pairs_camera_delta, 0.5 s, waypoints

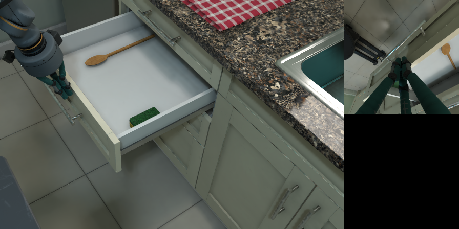R -299 -62 1072, 15 51 85, -58 -65 49, 4. Camera 889, 7 -65 -76

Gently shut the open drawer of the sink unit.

position x=+88 y=-45 z=+48 rotation rx=+9.2 ry=+9.7 rz=-7.4 grip=+3
